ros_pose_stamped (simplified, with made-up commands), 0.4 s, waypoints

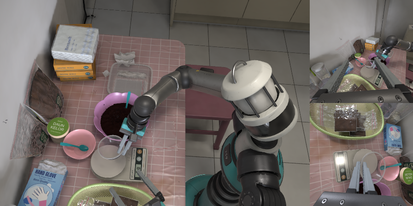R 427 -63 139, 31 33 -89, 94 -25 23, 7. L 390 133 362, 58 -76 -31, -79 -61 3, 80. Camera 358 458 1326, -3 -53 -85, -100 -4 6
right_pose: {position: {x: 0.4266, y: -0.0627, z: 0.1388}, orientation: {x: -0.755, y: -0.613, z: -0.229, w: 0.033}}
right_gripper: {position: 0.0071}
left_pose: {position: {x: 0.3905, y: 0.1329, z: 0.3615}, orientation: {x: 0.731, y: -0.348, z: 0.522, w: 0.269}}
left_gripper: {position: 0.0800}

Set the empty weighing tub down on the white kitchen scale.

right_pose: {position: {x: 0.4326, y: -0.0542, z: 0.0834}, orientation: {x: -0.708, y: -0.653, z: -0.266, w: -0.025}}
right_gripper: {position: 0.0054}
